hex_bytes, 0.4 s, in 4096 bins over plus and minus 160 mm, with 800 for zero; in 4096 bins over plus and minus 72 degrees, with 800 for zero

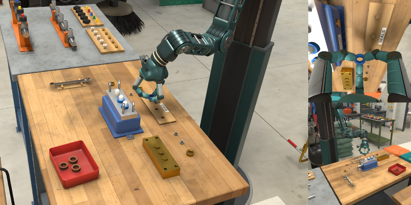R 53 718 1104, 0 100 -1, 100 0 -5, 21, tips 0 -18 135, 17 10 136, -16 9 136. Base. Camera 807, 5 55 83, 100 -9 0

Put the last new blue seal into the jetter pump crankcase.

80C52866A8077F8B27F55800800800800800800800800800800800800
